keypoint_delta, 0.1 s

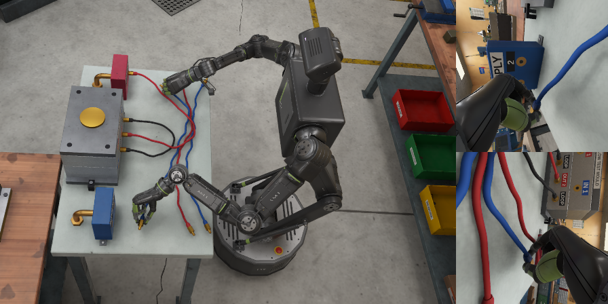R -42 1583 1351, -54 71 45, -64 1 -77, 4, tips 16 34 124, 18 60 124, 7 45 62, -10 43 55, -22 42 50. L -85 1564 709, -7 71 -70, 99 -1 -11, 5, tips 16 -33 124, 17 -60 125, 7 -45 62, -10 -43 55, -22 -42 50. Base. Camera 1620, 12 83 55, 99 -14 0

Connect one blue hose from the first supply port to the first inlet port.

R490478482491499489498499495t501518494i501484495m500500500r500500500l501500500 L508488495470503504480503509t501486495i501514495m500500501r500500500l500500500 B500500500
